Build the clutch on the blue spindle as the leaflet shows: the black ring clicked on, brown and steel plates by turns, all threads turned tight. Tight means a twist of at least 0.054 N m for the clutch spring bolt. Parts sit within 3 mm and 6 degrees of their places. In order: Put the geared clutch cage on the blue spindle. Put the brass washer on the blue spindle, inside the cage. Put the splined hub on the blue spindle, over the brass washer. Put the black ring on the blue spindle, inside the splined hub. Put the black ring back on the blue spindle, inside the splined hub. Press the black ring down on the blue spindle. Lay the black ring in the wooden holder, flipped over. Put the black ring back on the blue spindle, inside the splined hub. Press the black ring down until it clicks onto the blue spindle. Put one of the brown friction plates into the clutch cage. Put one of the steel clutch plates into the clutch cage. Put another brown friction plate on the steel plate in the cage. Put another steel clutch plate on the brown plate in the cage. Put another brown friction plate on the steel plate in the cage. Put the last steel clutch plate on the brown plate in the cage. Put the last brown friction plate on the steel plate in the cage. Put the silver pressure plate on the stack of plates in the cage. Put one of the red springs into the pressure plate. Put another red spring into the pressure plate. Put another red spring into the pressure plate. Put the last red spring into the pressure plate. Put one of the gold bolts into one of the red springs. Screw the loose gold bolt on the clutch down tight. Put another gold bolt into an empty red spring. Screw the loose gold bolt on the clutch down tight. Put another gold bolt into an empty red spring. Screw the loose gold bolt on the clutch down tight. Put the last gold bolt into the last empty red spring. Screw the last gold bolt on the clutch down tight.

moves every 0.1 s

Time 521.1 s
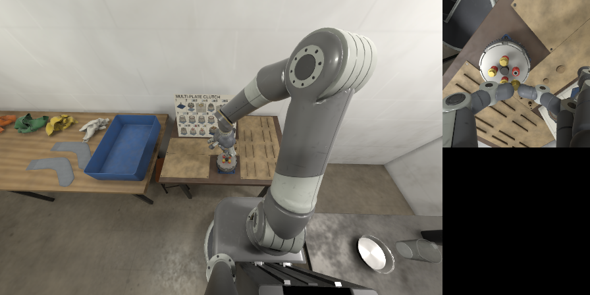C556 R509678364499600502428498569005t500484658i530606671m500512660r470602673e550533315

R499501499499448501500e522507508
R500500500500448501500
R500500500500448501500
R500500500500449501500
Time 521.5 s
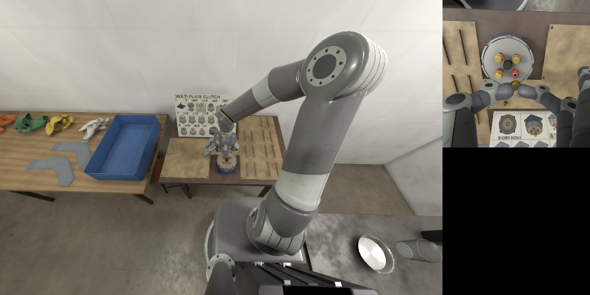C556 R509678363497600500400497495005t500484658i530606671m500512660r470600674e559536318

R500501501500449501500
R500501500499449500500
R500500500499452500500
R500502501500461501500
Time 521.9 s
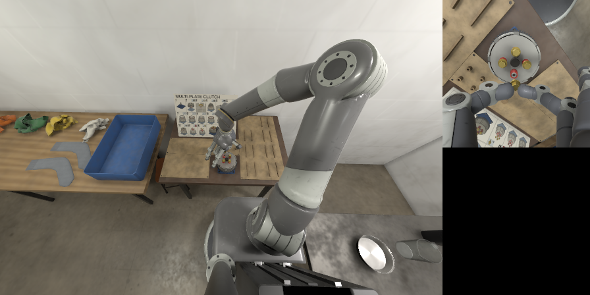C556 R509679363497600497432496427005t500484658i530606671m500512660r470600674e566541322

R500504500500472501500
R499508499500485500500
R500510500e502507509
R500506500500500500500e502505506
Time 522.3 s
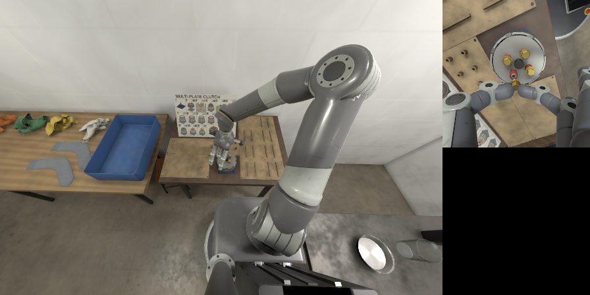C556 R509682364498600496454496411005t500484658i530606671m500512660r470600674e569545325

R500501500500500500500
hold
hold
R501501500
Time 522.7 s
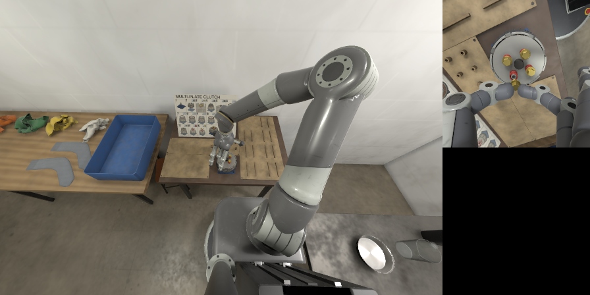C556 R509682364498600496454496411005t500484658i530606671m500512660r470600674e569545326

R501502500499500501500
R500503500498500501500
R500504501498500501500
R500505501
